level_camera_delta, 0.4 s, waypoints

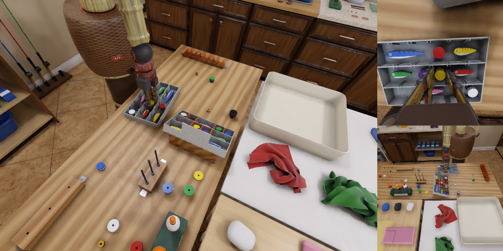R -159 675 633, 0 100 0, -35 0 -94, 32. Base. Camera 707, 4 81 59, 100 -5 0

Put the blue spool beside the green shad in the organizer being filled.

R501496499500500500499 B500500500
